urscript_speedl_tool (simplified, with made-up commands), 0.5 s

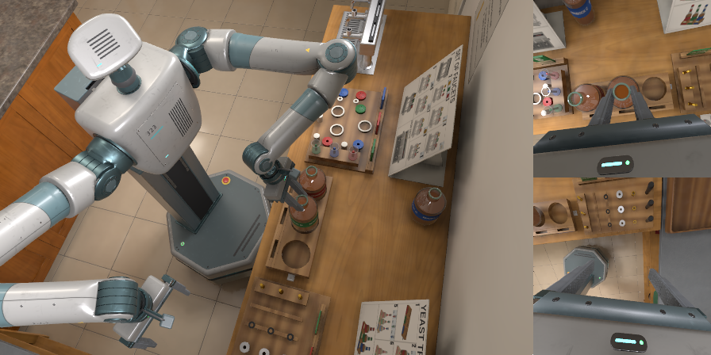R -384 962 122, 0 100 0, -52 0 -85, 128. L -55 1135 482, 37 92 -11, -28 0 -96, 38. Base. Camera 1345, -13 89 45, 99 14 0

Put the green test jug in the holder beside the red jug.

right: speedl(in_tool([0.000, 0.000, 0.000, 0.00, 0.00, 0.00]), a=5)
right: rq_move(0)
left: speedl(in_tool([-0.005, 0.000, 0.009, 0.01, 0.02, 0.00]), a=5)
left: rq_move(255)
set_base([0.000, 0.000, 0.000])
